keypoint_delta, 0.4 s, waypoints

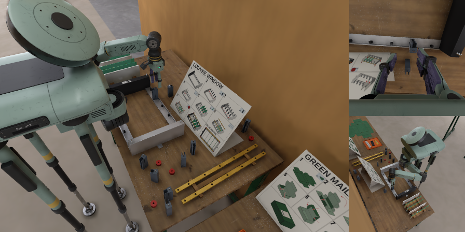R -96 727 959, 0 100 -1, -52 1 86, 50. Base. Camera 871, 0 72 69, 100 0 0

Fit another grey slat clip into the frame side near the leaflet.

R613418426535495512480503470 B500500500
